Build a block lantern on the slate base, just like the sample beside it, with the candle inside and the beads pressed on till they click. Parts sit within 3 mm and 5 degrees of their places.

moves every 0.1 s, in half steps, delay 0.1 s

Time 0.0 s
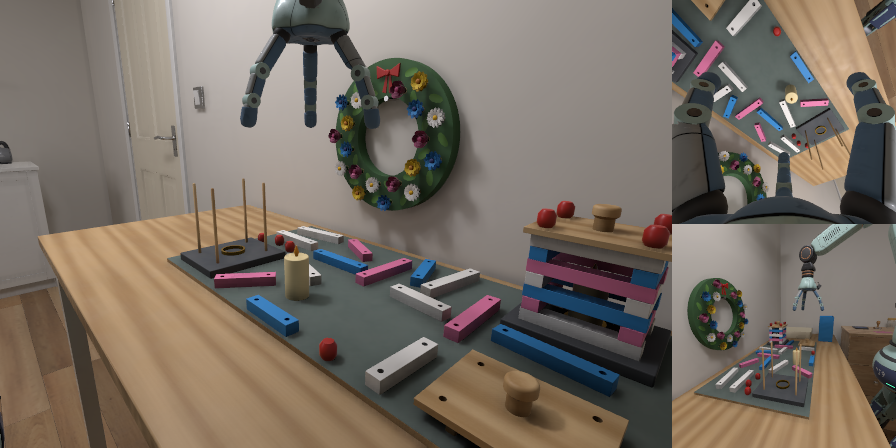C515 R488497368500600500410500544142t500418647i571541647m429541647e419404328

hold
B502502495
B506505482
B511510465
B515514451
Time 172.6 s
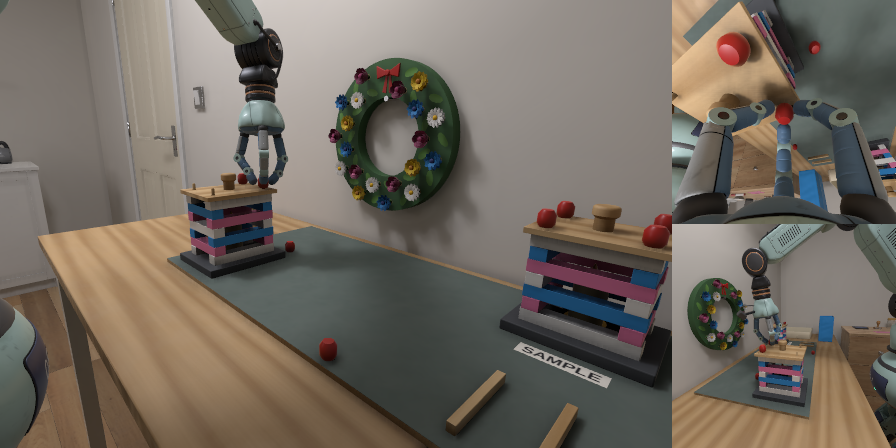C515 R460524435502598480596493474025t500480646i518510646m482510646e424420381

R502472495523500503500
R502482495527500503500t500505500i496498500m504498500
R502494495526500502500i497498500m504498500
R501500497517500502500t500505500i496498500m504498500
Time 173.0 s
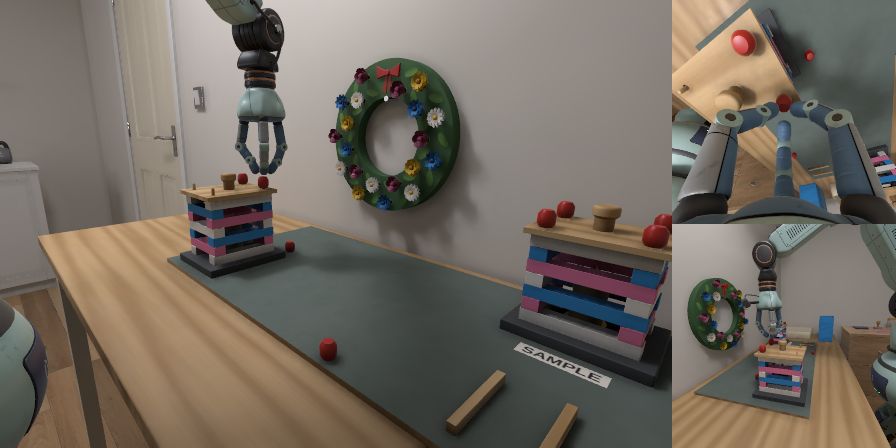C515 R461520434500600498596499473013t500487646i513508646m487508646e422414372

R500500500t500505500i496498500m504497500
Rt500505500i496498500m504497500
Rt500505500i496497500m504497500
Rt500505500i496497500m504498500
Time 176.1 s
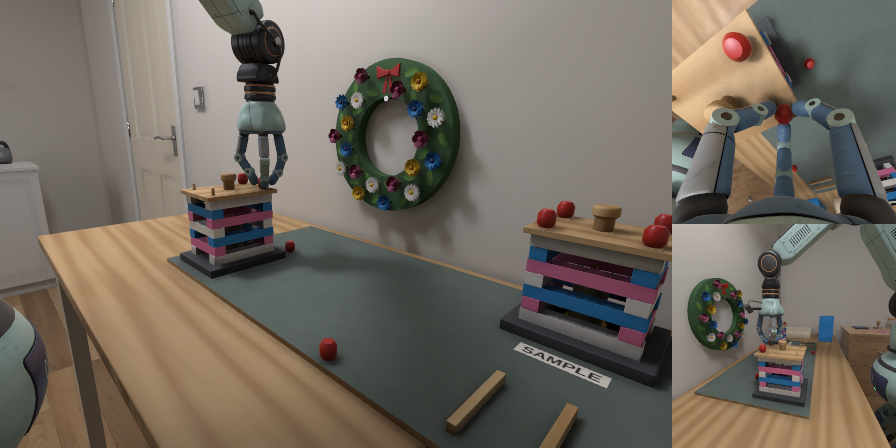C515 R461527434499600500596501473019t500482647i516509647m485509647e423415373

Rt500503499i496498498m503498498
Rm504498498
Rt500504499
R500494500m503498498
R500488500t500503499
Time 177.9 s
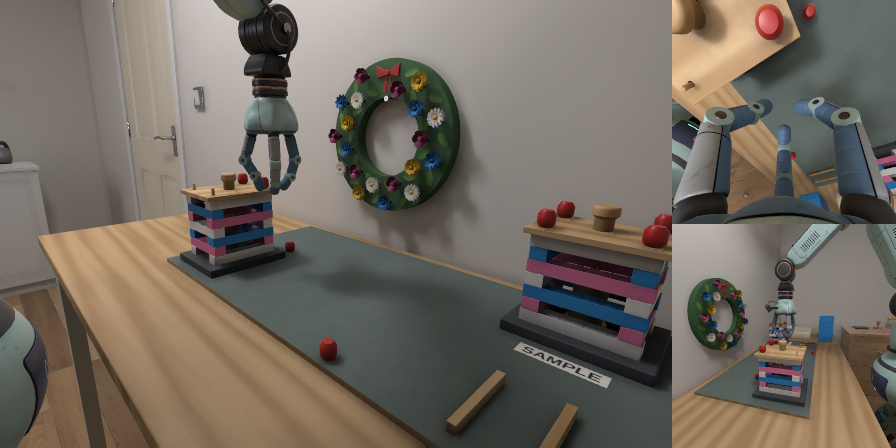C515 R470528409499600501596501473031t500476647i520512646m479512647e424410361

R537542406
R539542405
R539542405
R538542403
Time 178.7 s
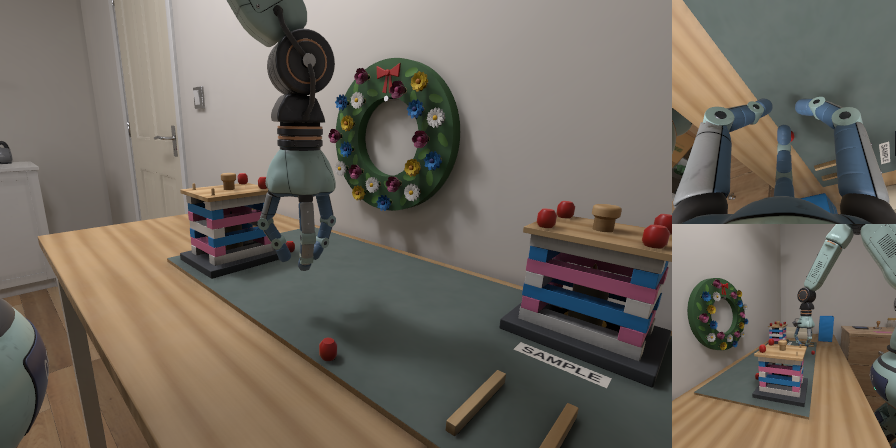C515 R486547368499600501596501473032t500476647i520512646m479512647e438414352

R535542407
R534538413
R527530433
R518520454
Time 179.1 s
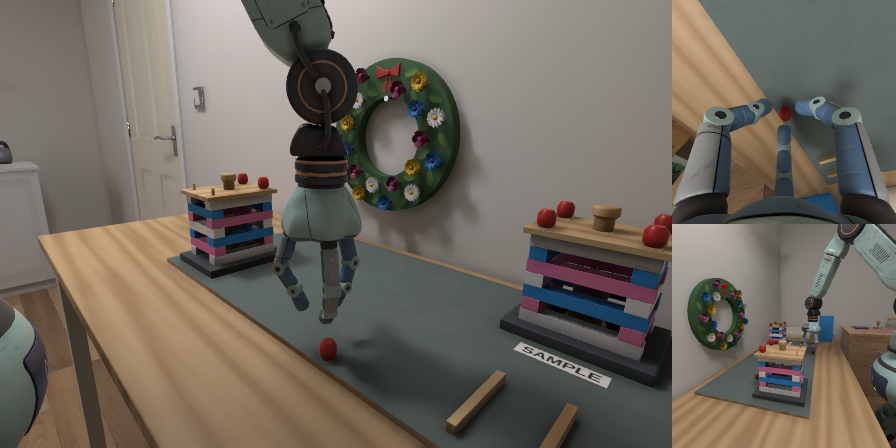C515 R493555349499600500596501473032t500476647i520512646m479512647e448418346

R510510476
hold
hold
hold
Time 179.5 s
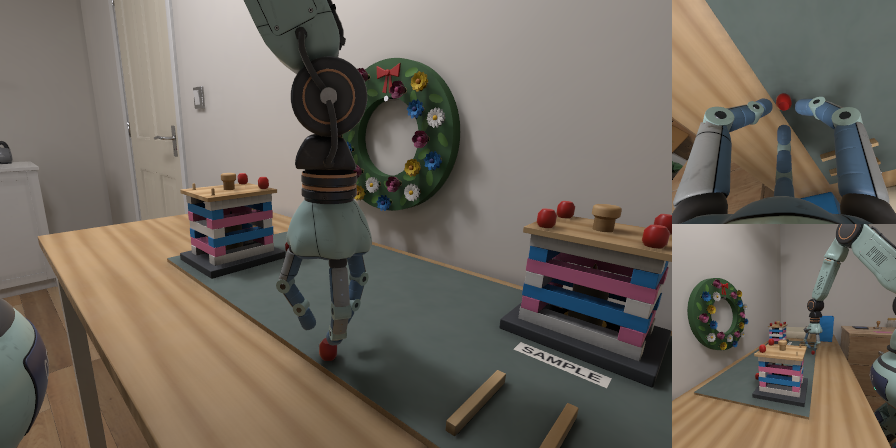C515 R494556346500600500596500473032t500476647i520512646m479512647e449419345

hold
R500524500
R499544498502502499500t500505500i497498501m505497500
R500542500
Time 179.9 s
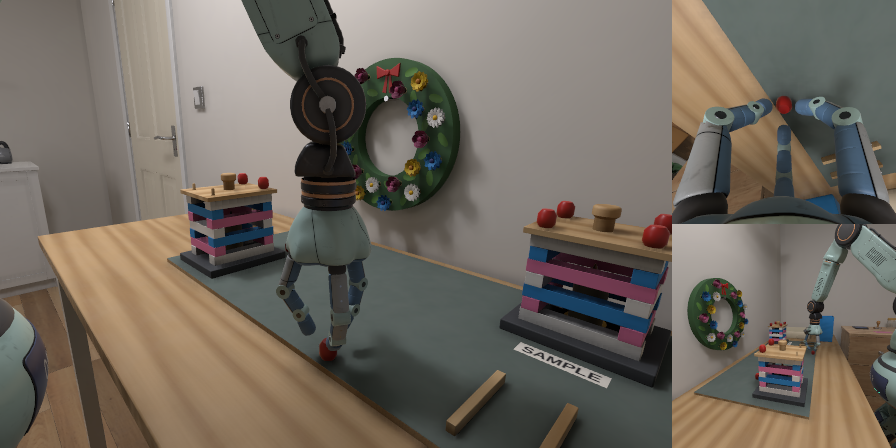C515 R494561346500600500596500473030t500477647i520512646m480512647e452422346

R500526500500500500500t500505500i496498500m505497500
R500512500t500505500i495497500m505497500
R500504500t500505500i495497500m505497500
Rt500505500i495497500m505497500
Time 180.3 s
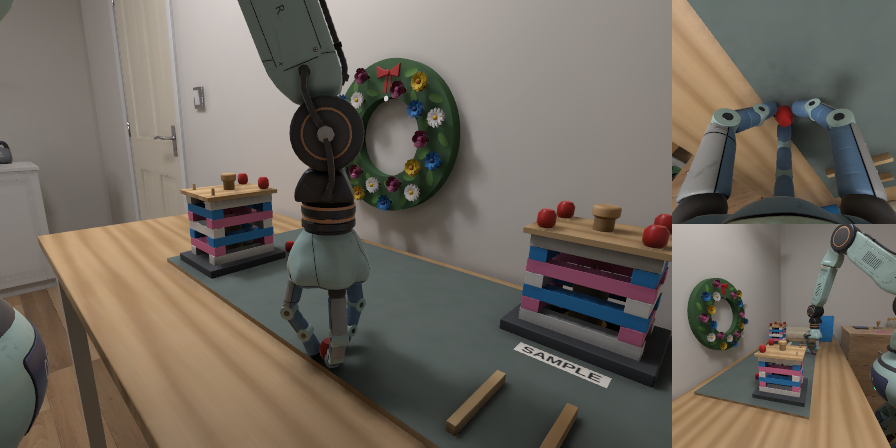C515 R494564346500600500596500473018t500483647i516509647m485509647e455424346

Rt500502499i497498498m504498498
Rt500505497i491495495m509495495
Rt500509494i486492491m513492491
R500496500t500510495i486492492m513493492
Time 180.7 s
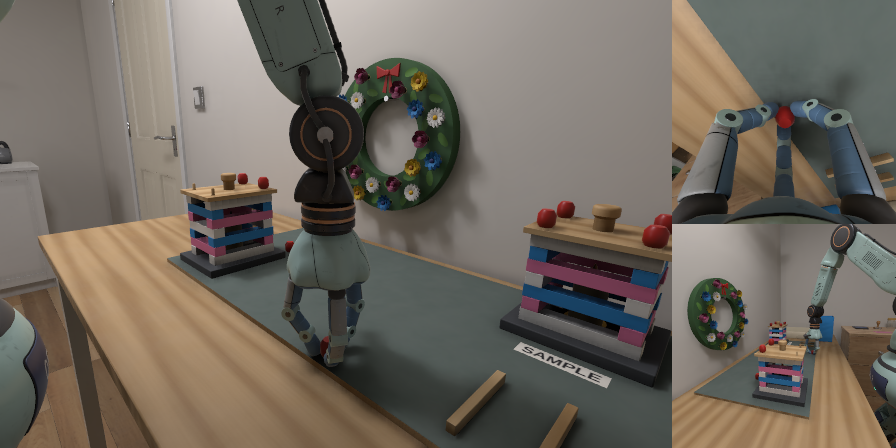C515 R494564346500600500596500473015t500485646i515508647m487507646e455424346

R498472501
R493448508
R476440531
R456444557
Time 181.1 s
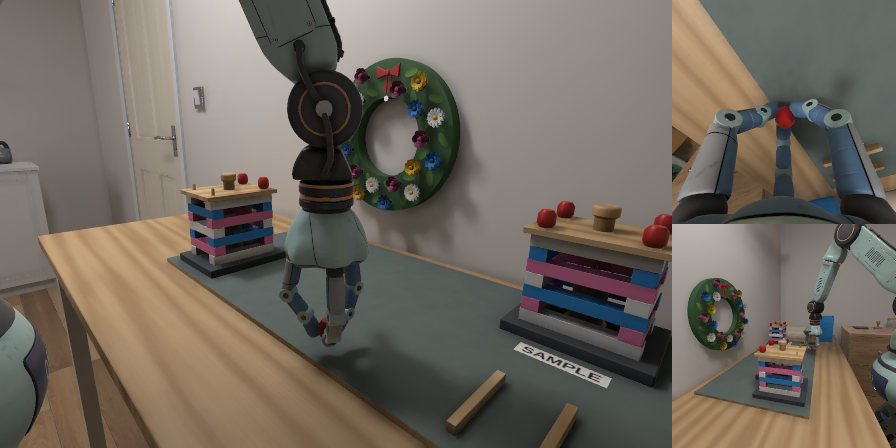C515 R492555349500600500596500473014t500485646i514508646m487506646e447418346

R445450570
R441454574499500503500
R440458577
R441458579m513495493
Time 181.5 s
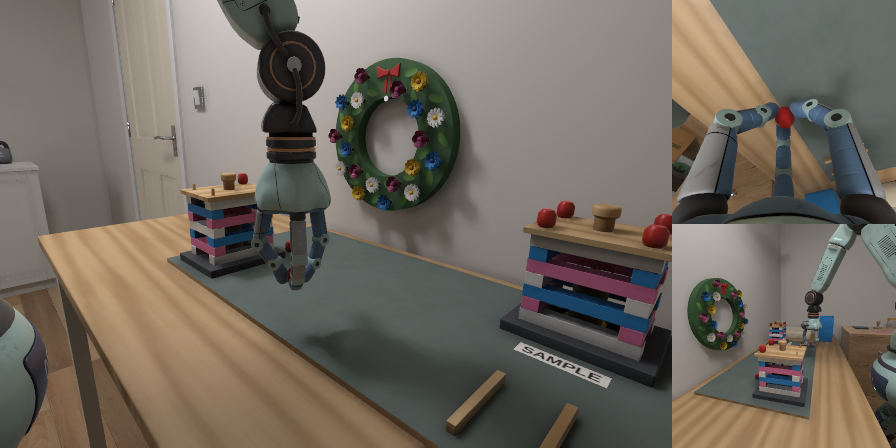C515 R480545365500600499596500473014t500485646i514508646m487506646e433411351

R438458578
R438458578
R440458577502500503500
R442460576
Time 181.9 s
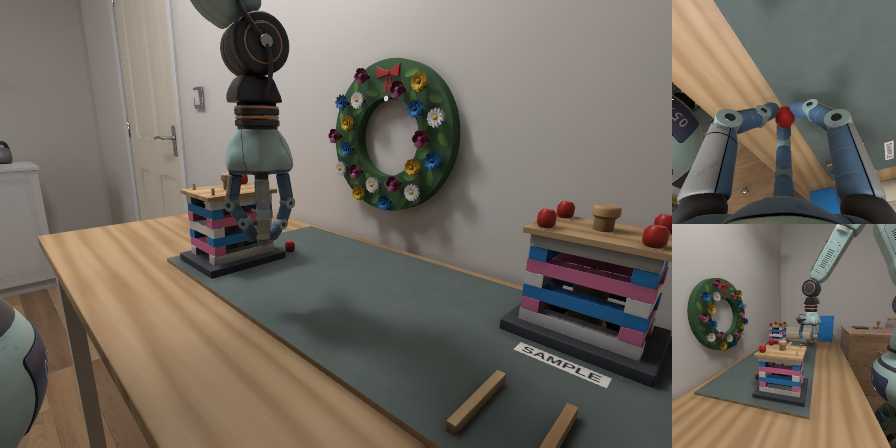C515 R466536382500600499596500473014t500485646i515508646m487507646e421406352

R441460579
R439458580
R441458579
R440458577
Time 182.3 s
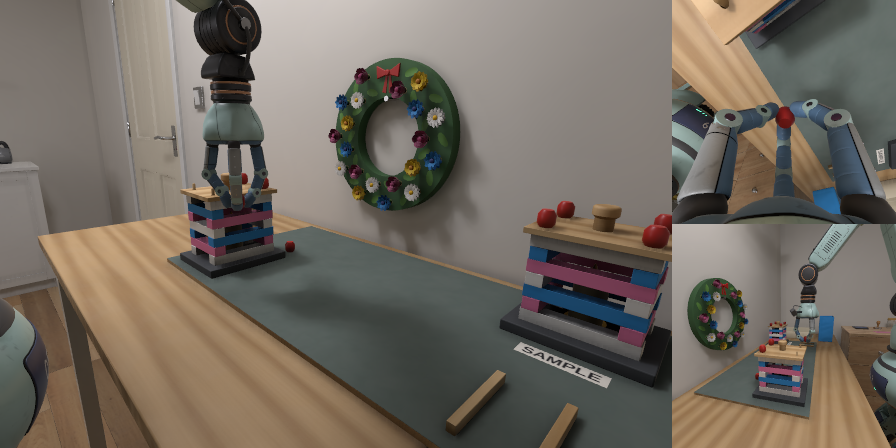C515 R454527398499600499596500473014t500485646i515508646m488507646e413404352

R443460575
R445462570502500503500
R457472554
R470480537
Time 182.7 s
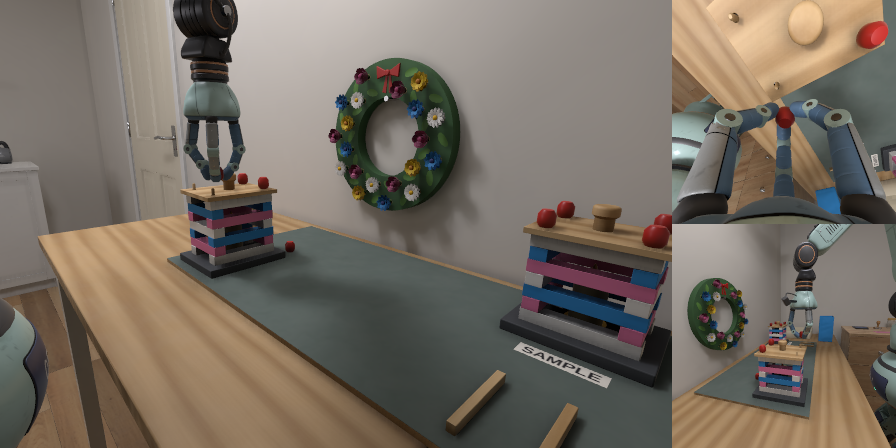C515 R442519413499600500596501473014t500485646i515508646m488507646e410403353

R487490518m513496494
R497498506
hold
hold
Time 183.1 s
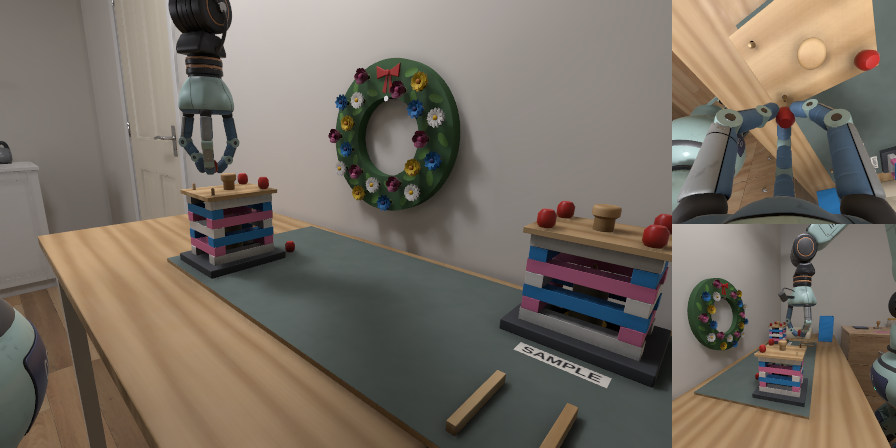C515 R441518415498600500596502473014t500485646i515508646m488508646e410403354

hold
R500522500
R499542498501500497500
R499538498
R500522500
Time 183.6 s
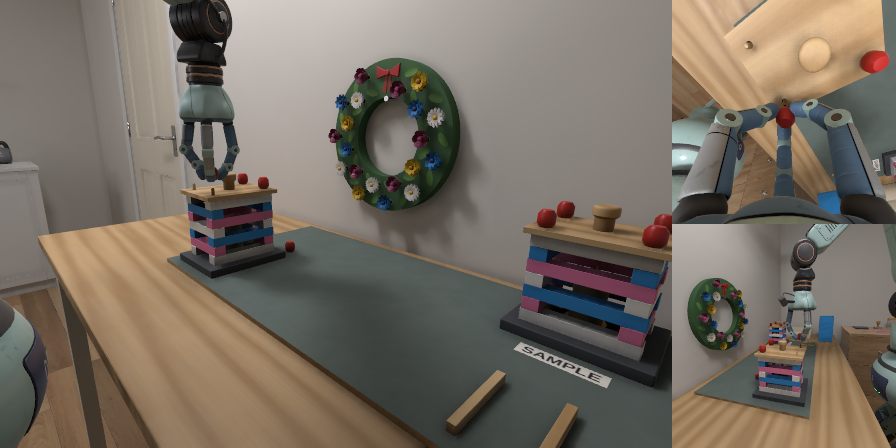C515 R440523415499600500596501473014t500485646i515508646m488508646e411404357

R500514500i485493492
R500514500
hold
hold
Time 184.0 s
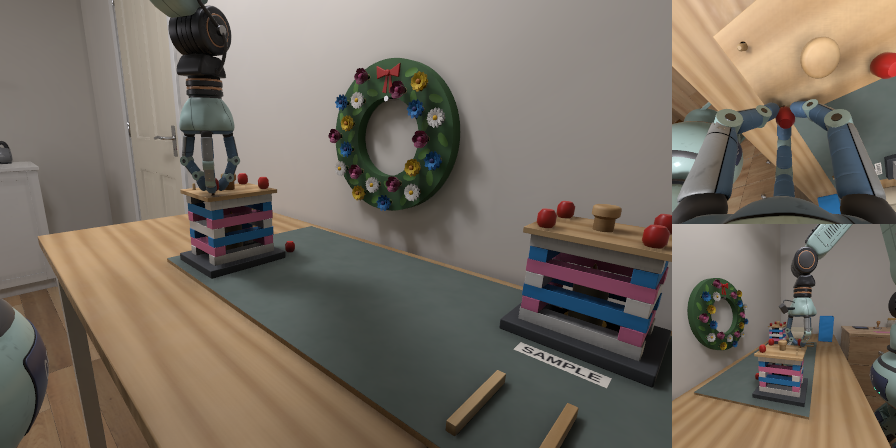C515 R440527415499600500596501473014t500486646i515508646m488508646e412405358

hold
R500504500t500504498i492496496m507497497
R500506500t500499500i499500500m501500500
Rt500498500i502501500m498501500
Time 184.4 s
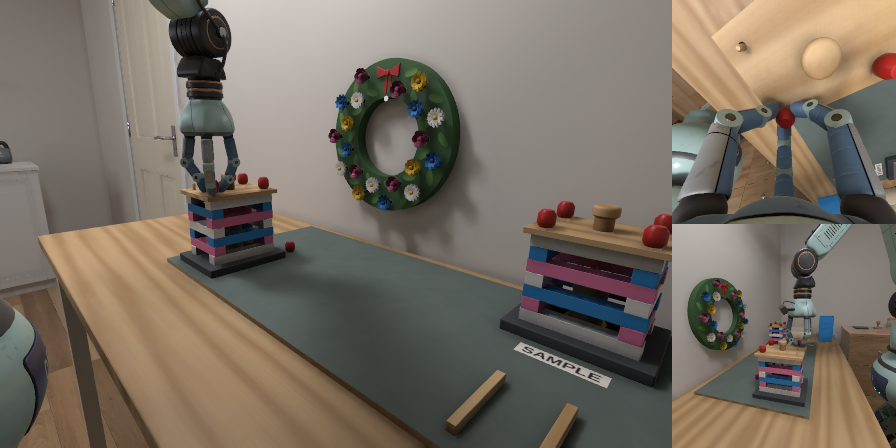C515 R440527415499600500596501473015t500485646i515508646m487508647e412405359

Rt500496500i503502500m497502500
Rt500496500i503502500m496502500
Rt500497500m497502500
Rt500498500m497502500
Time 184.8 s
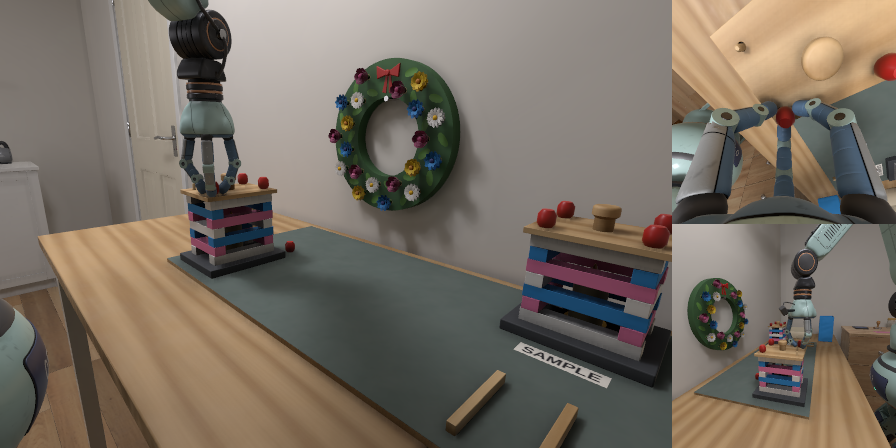C515 R440527415499600500596501473023t500481646i518510647m484510647e412405359

hold
R500490500t500498501
R500476500t500503501i495497500m504497500
R500470500m504497500
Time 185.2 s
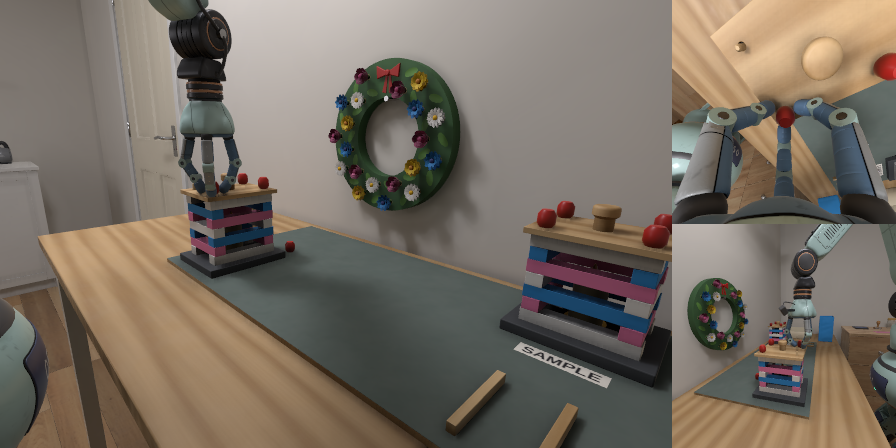C515 R441526415499600500596501473027t500479646i519511647m482511647e412405357

R501470502499500498500t500505500i495497500m504497500
R501480502t500506500i495497500m505497500
Rt500506500i495497500m505497500
Rt500505500i495497500m505497500
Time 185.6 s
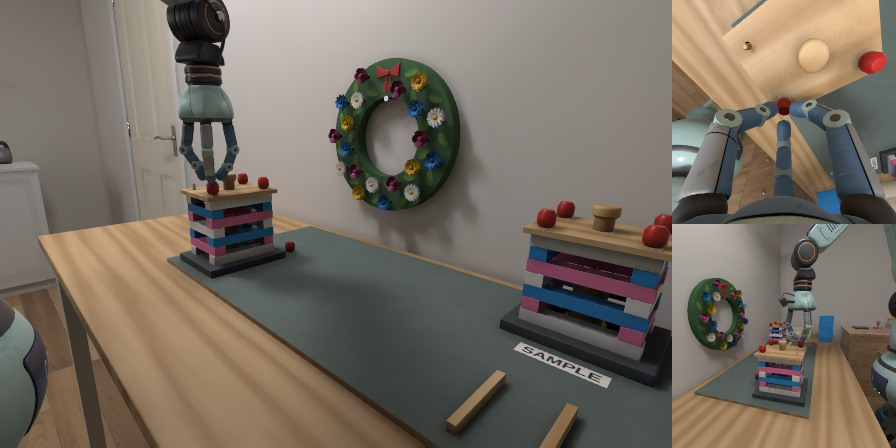C515 R441521415500600500596500473013t500485647i513507647m487507647e410404355

Rt500506500i495497500m505497500
Rt500506500i494497500m505497500
Rt500506500i494497500m505497500
Rt500503499i496498498m503498498
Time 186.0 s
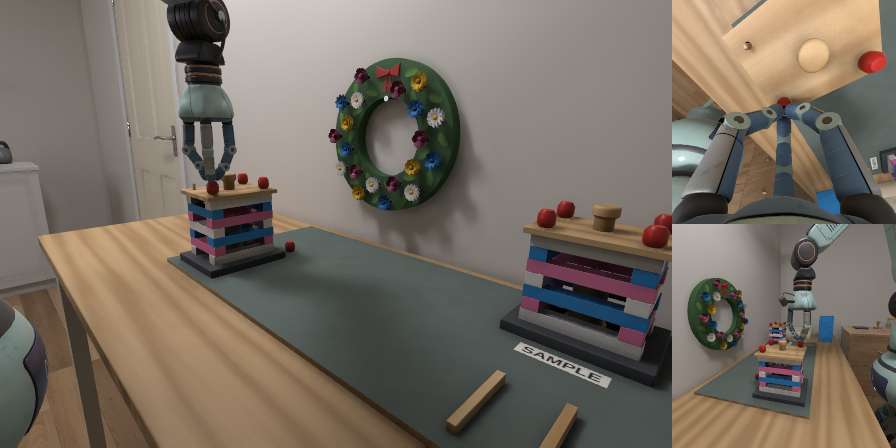C515 R441521415500600500596500473001t500492647i507504648m492504647e410404355

R500502500t500505497i493496496m507496496
R500506500t500506497i493495496m507496496
R500512500
R500518500
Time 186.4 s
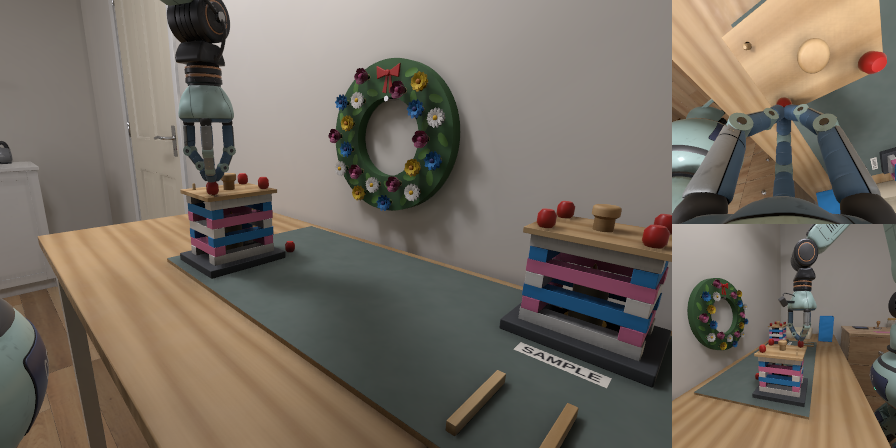C515 R441521415500600500596500473000t500493647i506504648m493504647e411404356

R499526498500500500500t500507497i491495495m509495496
R499532498i490494494m510494495
hold
R500532500t500507497
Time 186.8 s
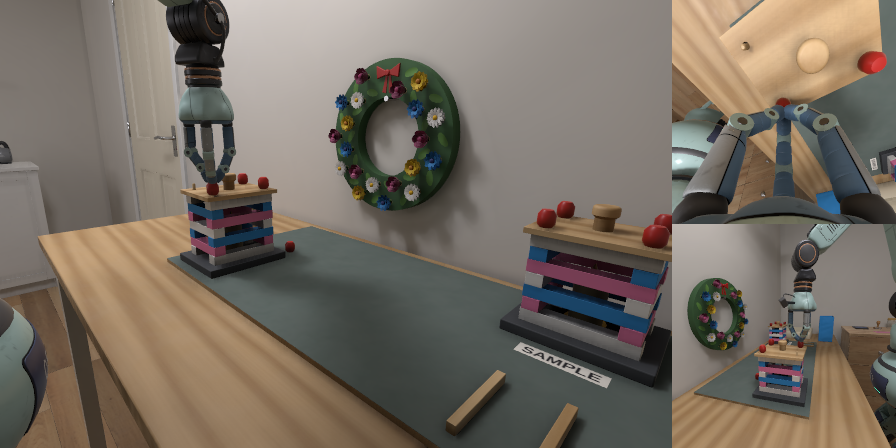C515 R441522415501600501596500473000t500493647i507504647m493504647e411404356

hold
hold
R498518501i490494495
R500506500m510495495
R499500498t500502498i495497497m505497497
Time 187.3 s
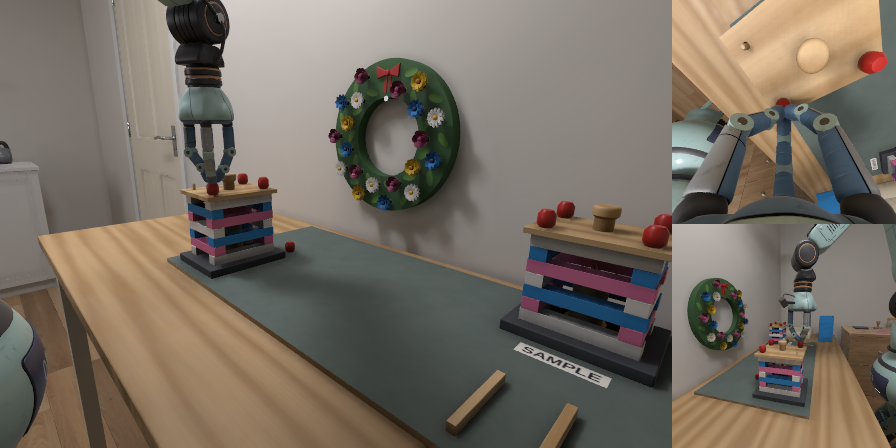C515 R441522415500600500596500473000t500494647i506504648m493504647e411404355

R499496498t500492499i505503498m495503498
Rt500486499i511506499m489506499
R500500500t500487500i512507500m489507500
R501506502
